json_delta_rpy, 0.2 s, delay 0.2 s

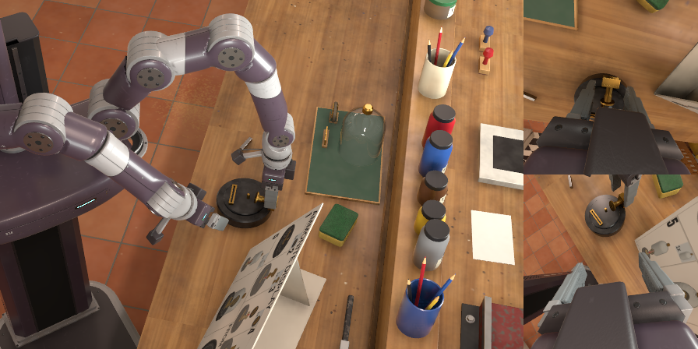R 261 294 173, -24 52 -82, 91 42 0, 94. L 225 503 76, 0 0 -100, 77 -64 0, 52. Base. Camera 1219 -240 1604, -53 38 -76, 52 85 6

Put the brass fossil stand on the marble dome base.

{"left": {"position": {"x": 0.2, "y": -0.1, "z": -6.8}, "rotation": {"roll": -0.2, "pitch": 0.1, "yaw": 0.0}}}
